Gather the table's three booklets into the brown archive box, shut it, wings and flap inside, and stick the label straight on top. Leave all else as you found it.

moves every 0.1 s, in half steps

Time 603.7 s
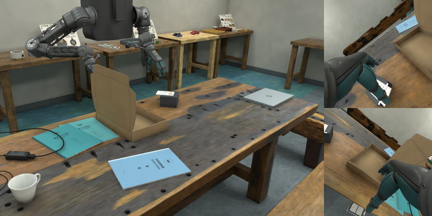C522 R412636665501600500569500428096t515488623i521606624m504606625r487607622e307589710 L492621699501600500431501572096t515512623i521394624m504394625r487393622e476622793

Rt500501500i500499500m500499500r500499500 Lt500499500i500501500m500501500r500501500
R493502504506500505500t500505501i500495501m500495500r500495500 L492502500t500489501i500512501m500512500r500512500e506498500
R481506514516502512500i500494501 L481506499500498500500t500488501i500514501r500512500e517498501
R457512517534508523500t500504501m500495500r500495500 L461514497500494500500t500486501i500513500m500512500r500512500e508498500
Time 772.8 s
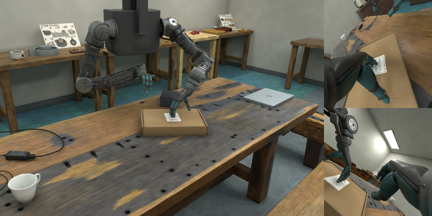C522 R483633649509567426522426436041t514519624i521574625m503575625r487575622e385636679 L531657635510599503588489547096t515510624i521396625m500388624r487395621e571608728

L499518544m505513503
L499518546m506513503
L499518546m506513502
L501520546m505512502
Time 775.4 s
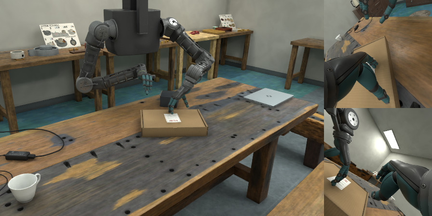C522 R484633649509567426522426436041t514519624i521574625m503575625r487575622e385636679 L529657643512599507588486545096t515510624i522395625m508402626r487395621e573608732

Lm495484498
Lm494484498
L498510501m494490499
L498512501m493491499
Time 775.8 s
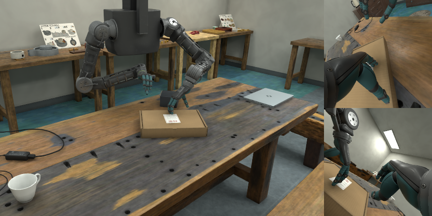C522 R484633649509567426522426436041t514519624i521574625m503575625r487575622e385636679 L529657643512599507588487545096t515510624i521396625m504393625r487395621e573608732

L498514499m494492499
L498514494
L500514487m494493500
L502514480
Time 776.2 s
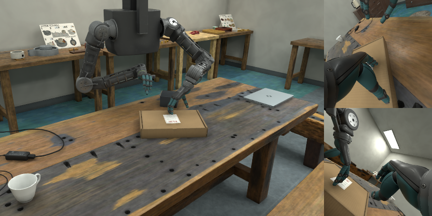C522 R484633649509567426522426436041t514519624i521574625m503575625r487575622e385636679 L529657642511599506589488544096t515510624i521396625m504393624r487395621e572608732

L503514474
L503514470m495495500
L505514467m495497500
L505514467
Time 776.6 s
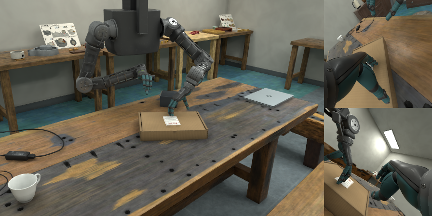C522 R483633649509567426522426436041t514519624i521574625m503575625r487575622e385636679 L529657636510599506589488544096t515510624i521396625m504391624r487395621e570608727

L507514467m495499501
L507514469m495501501
L507514469m495502502
L507514469m495503502
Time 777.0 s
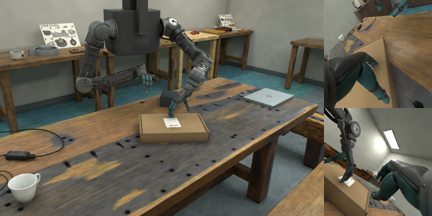C522 R483633649509567426522426436041t514519624i521574625m503575625r487575622e385636679 L530657630510599506589488544096t515510624i521396625m504392625r487395621e568607721

L507516467m495503502
L509516468
L509516468m495502501
L509516468m495502501
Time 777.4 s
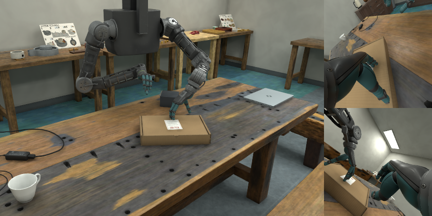C522 R483633649509567426522426436041t514519624i521574625m503575625r487575622e385636679 L530657623510599506589488544096t515510624i521396625m504395625r487395621e565606716

L508516470
L508516472
L506516479
L507516488
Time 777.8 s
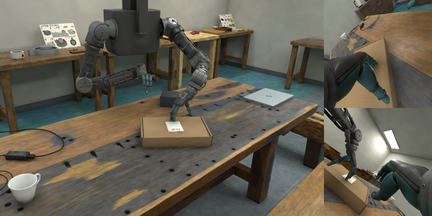C522 R483633649509567426522426436041t514519624i521574625m503575625r487575622e385636679 L531657618510599506589488544096t515510624i521396625m504397625r487395621e562604711

hold
Lm495498501
Lm494497501
hold
Lm494496501
hold
L504514499m494495501
L504508499
L504500501
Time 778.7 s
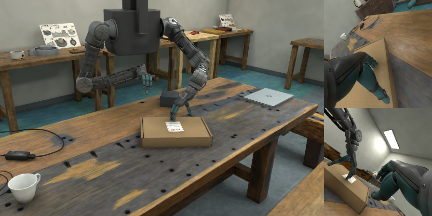C522 R483633649509567426522426436041t514519624i521574625m503575625r487575622e385636679 L531656618510599506589488544096t515510624i521396625m504397626r487395621e561604710

L504486499m494495500
L502472493503494495500
L497468478501486498500m499499499
L495476464499478498500m502502499
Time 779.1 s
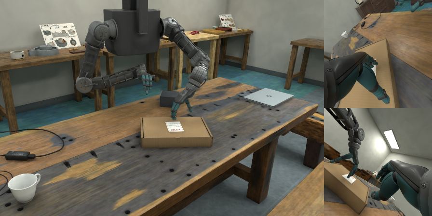C522 R483633649509567426522426436041t514519624i521574625m503575625r487575622e385636679 L531652616512599508587485548096t515510624i521396625m499393626r487395621e562602709

L491490444499468498500m503503499
L489496428499460498500
L489504424498460501500m503501500
L492508431498464501500
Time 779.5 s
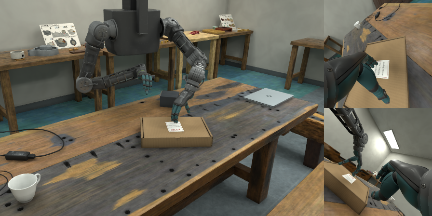C522 R483633649509567426522426436041t514519624i521574625m503575625r487575622e385636679 L529651603510599511572485568096t515510624i521396625m503396625r487395621e555599701

L496514451498472499500
L498516467498480499500
L502516479499488498500
L502510487500494500500
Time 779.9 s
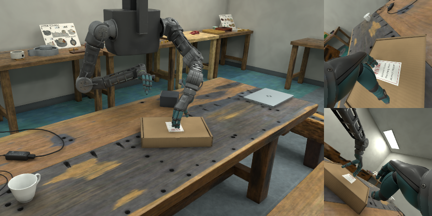C522 R483633649509567426522426436041t514519624i521574625m503575625r487575622e385636679 L529654595508599512560485579096t515510624i521396625m504396625r487395621e549597695

L500506494
hold
hold
hold
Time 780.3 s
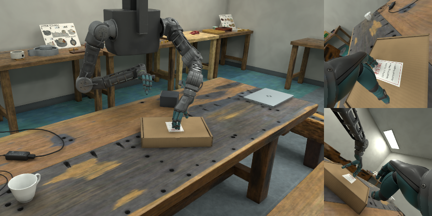C522 R483633649509567426522426436041t514519624i521574625m503575625r487575622e385636679 L529654594508599512559486579096t515510624i521396625m504396625r487395621e548596695

hold
L500506500
L500512500
L500516500
L500514500
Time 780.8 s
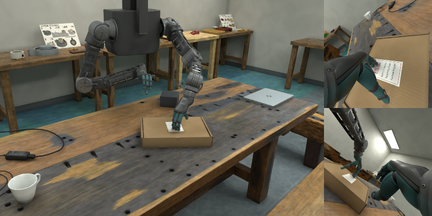C522 R483633649509567426522426436041t514519624i521574625m503575625r487575622e385636679 L529656594508599512559486579096t515510624i521396625m504396625r487395621e547597695

L500514500
L501516502
L501516504m499498501
L502516506m499496501
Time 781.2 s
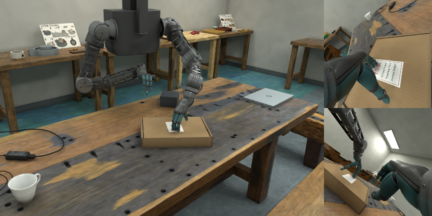C522 R483633649509567426522426436041t514519624i521574625m503575625r487575622e385635679 L529657594508599510560487579096t515510624i521396625m505399625r487395621e547597695

L502518506m498495501
L504518505503498497500
Lm498493501
hold
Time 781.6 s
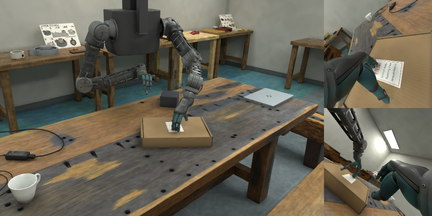C522 R483633649509567426522426436041t514519624i521574625m503575625r487575622e385635679 L529657594507599509560489580096t515510624i521396625m505399625r487395621e547598696

Lm497492501
Lm496491500
Lm496490500
L502518506
L502516506m496489500
L502506506
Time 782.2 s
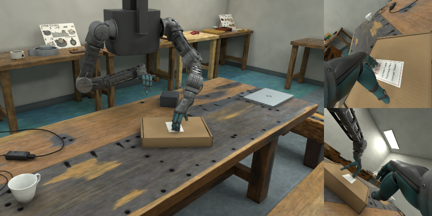C522 R484633649509567426522426436041t514519624i521574625m503575625r487575622e385636679 L529657594507599508560489580096t515510624i521396625m504397626r487395621e547598696

L502492506m496489499
L504468507
L512444511m500501500
L531438528m502507500
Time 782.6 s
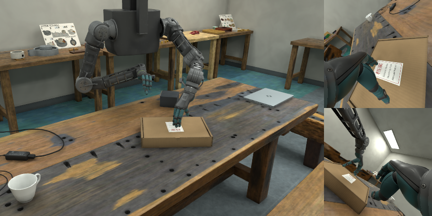C522 R483633649509567426522426436041t514519624i521574625m503575625r487575622e385636679 L530649596508599511559486580096t515510624i521396625m501389625r487395621e550597697

L550446548m503507500
L563454564m502505500
L570458573
L575460575
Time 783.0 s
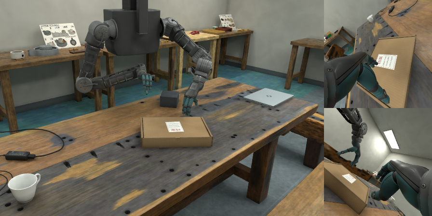C522 R483633649509567426522426436041t514519624i521574625m503575625r487575622e385636679 L544640609509599511559486580096t515510624i521396625m504395625r487395621e564598708

L575460575e565492568
L572458572
L566462566
L551472549
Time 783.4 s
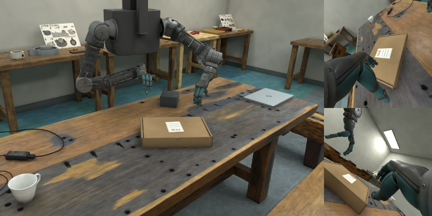C522 R483633649509567426522426436041t514519624i521574625m503575625r487575622e385635679 L558631624509599511559486580096t515510624i521396625m504396625r487395621e576597722

L533482534
hold
L504498505
hold
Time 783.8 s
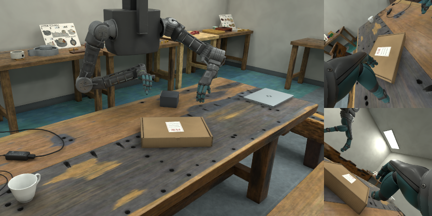C522 R483633649509567426522426436041t514519624i521574625m503575625r487575622e385635679 L561630627509599511559486580096t515510624i521396625m504396625r487395621e578596726

hold
hold
hold
hold
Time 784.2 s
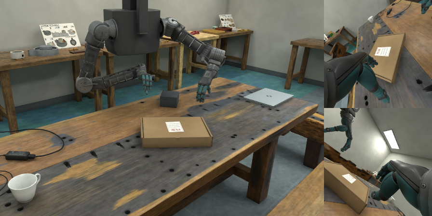C522 R483633649509567426522426436041t514519624i521574625m503575625r487575622e385635679 L561630627509599511559486580096t515510624i521396625m504396625r487395621e578596726

hold
hold
hold
hold
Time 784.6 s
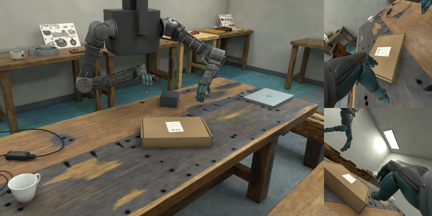C522 R483633649509567426522426436041t514519624i521574625m503575625r487575622e385635679 L561630627509599511559486580096t515510624i521396625m504396625r487395621e578596726

done
